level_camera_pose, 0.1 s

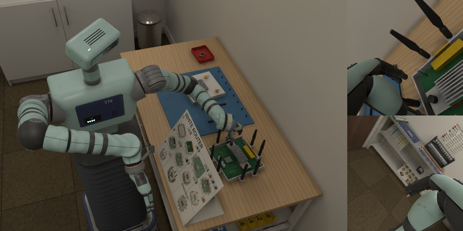R -71 1057 571, 0 100 0, 40 0 -92, 81, tips 13 -10 103, 18 89 104, 3 90 105. L 328 1313 1049, -7 99 9, -83 -1 -56, 68, tips 12 0 105, 18 -79 107, 3 -82 105. Base. Camera 1405, 2 74 67, 100 -2 0
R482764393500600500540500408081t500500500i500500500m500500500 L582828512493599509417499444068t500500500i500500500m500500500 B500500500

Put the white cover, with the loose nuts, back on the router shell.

L582822523493599509416499445060t500497500i500503499m500507500
